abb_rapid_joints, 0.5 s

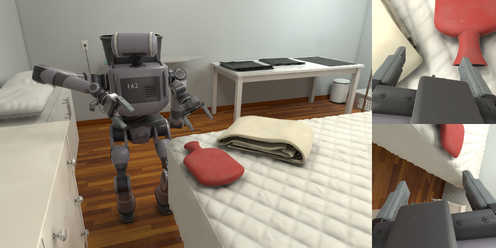R joints 126 54 -123 125 -114 25 137, 481 -117 967, 60 60 -53, 38 37 85, 94. L joints 39 -13 -9 108 -35 -101 -16, 561 219 931, 71 33 -62, 5 -90 -43, 94. Torso joints 259. Camera 1703 -198 1418, -89 27 -38, 29 96 -1
T_ROB_R: MoveAbsJ [125.8,54.1,-123.2,124.6,-113.9,24.6,136.5], vmax, fine, tool0;
T_ROB_R: g_MoveTo 94.0;
T_ROB_L: MoveAbsJ [39.0,-13.4,-9.5,107.5,-34.6,-100.6,-15.6], vmax, fine, tool0;
T_ROB_L: g_MoveTo 93.7;
Set_torso [258.6];

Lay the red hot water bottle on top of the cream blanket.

T_ROB_R: MoveAbsJ [125.8,54.2,-123.2,124.6,-113.8,24.6,136.5], vmax, fine, tool0;
T_ROB_L: MoveAbsJ [43.9,-10.5,-8.0,90.4,-15.4,-90.8,12.0], vmax, fine, tool0;
